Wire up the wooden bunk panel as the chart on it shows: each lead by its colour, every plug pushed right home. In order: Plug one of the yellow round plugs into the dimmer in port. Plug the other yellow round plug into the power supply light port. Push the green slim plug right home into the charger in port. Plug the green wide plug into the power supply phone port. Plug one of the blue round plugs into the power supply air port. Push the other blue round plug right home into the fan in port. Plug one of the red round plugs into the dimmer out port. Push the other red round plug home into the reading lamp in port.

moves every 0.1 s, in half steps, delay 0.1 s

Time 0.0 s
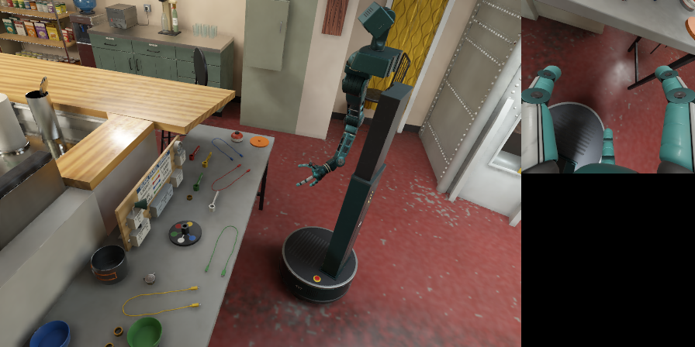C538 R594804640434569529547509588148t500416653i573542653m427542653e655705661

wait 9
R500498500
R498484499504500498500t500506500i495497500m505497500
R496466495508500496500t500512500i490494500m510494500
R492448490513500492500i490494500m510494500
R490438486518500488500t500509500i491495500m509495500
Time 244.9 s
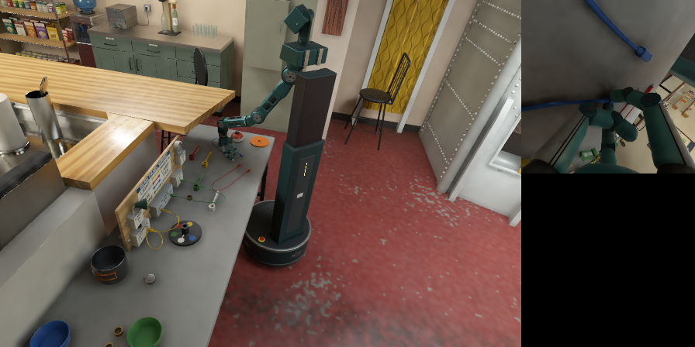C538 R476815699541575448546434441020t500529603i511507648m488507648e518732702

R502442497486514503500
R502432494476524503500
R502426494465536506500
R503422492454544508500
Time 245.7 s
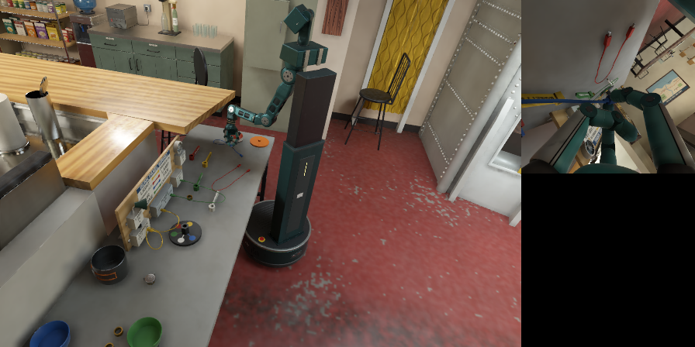C538 R476785695505546411531415458020t500529603i511506648m488507648e535739705

R519380496444534516500
R523378498446528517500
R522376503449522519500
R521376504453520520500
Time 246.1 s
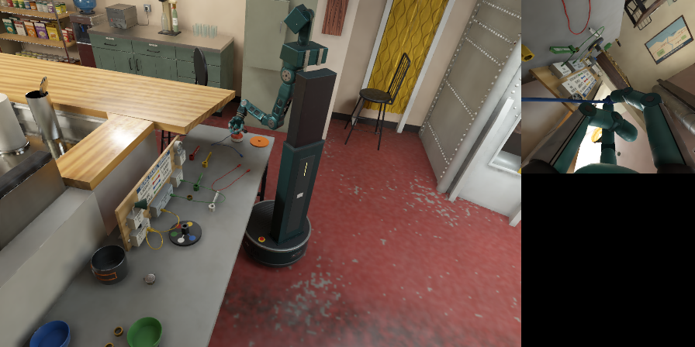C538 R479759694478509403534408483020t500529603i511506648m488507648e546742702

R519380508459516518500
R518384512462512518500
R515386517467508517500
R514386519470506516500
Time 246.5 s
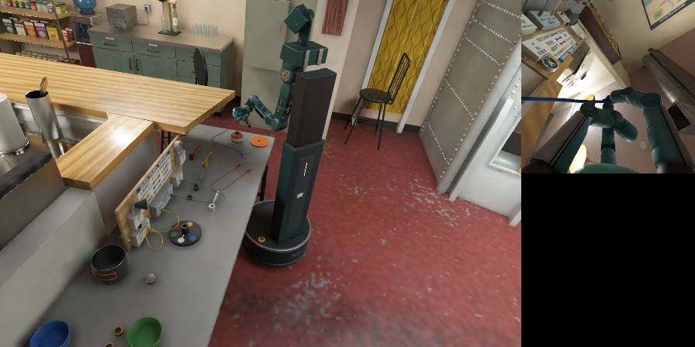C538 R482737695467482407544410502020t500529603i511506648m488507648e551743700

R512386522473504516500
R512386525476502515500
R514386526478498512500
R516388527480496508500
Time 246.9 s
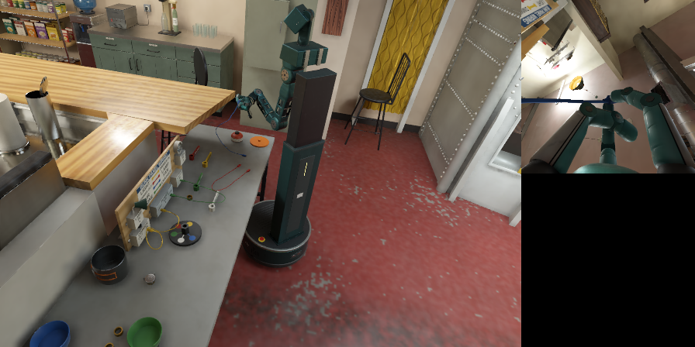C538 R486710700467460415555418518020t500529603i511506648m488507648e551742702

R516386530482494505500
R518386531486492503500
R521382530488492499500
R524378533491492496500
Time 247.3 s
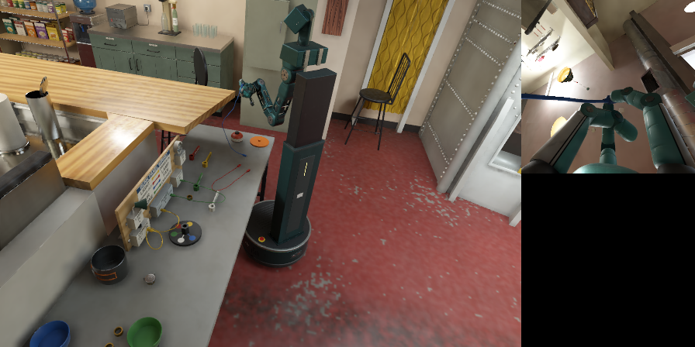C538 R489686705472449418556423529020t500529603i511506648m488507648e545740712

R526378534491492492500
R526378534492492487500
R527378532494492484500
R527380528496494481500
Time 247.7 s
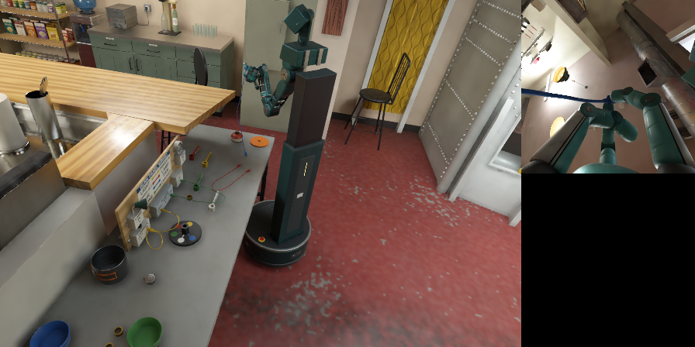C538 R495661712473447420550421535020t500529603i511506648m488507648e538731730

R530384524497498476500
R530388520496500473500
R529398514497502472500
R526412512496504473500
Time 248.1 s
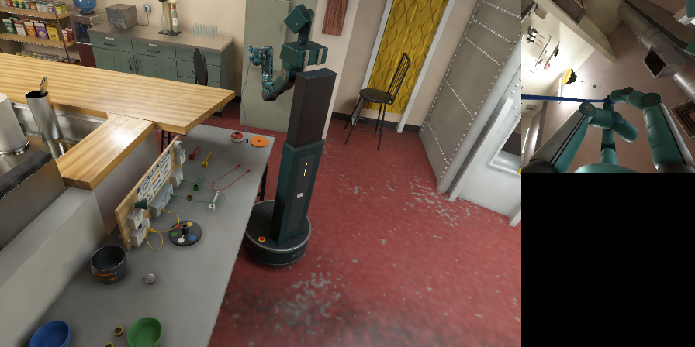C538 R500637717466451420535414538020t500529603i511506648m488507648e534713751

R519436508497504479500
R512456503497502486500
R504478501497500493500
hold
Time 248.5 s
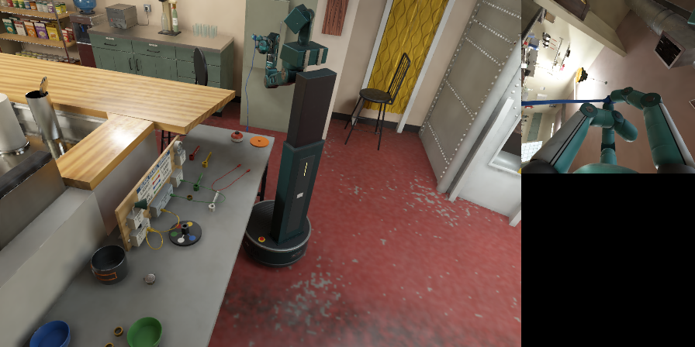C538 R505623719456456422522410538020t500529603i511506648m488507648e536698763

hold
hold
hold
hold
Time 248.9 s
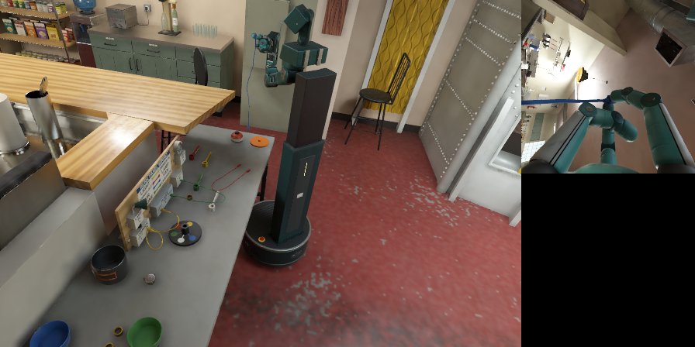C538 R504622719456456422521410539020t500529603i511506648m488507648e536697763

hold
hold
hold
hold
